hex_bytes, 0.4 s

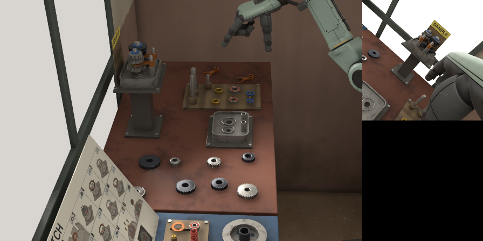R 158 828 1660, -21 98 -1, -98 -21 -8, 82, tips 20 -13 147, 20 125 148, 8 52 89, -14 49 80. Base. Camera 1079, -3 55 83, 100 5 0

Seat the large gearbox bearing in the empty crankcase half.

5FD7B2A808928465B275B80589B80E801729813800800800800800800800800800
